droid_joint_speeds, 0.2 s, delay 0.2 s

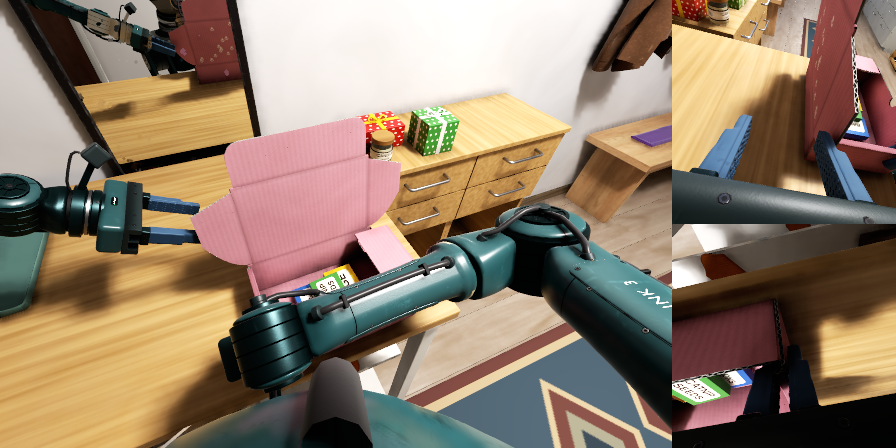R joints 69 3 -98 116 40 -90 90, 319 97 856, 42 19 -89, -41 91 1, 9. L joints 81 76 -99 105 147 -36 102, 473 231 955, 34 -81 -48, -92 -39 0, 60. Torso joints 382. Base. Head 0 45. Camera 111 0 1313, 71 0 -71, 0 -100 0

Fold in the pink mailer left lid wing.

[0.00, 0.00, 0.00, 0.00, 0.00, 0.00, 0.00, 1.00, 0.02, 0.14, -0.08, 0.44, -0.28, 0.29, 0.28, 0.40, 0.000, 0.000, 0.000, 0.00, 0.00, 0.00]
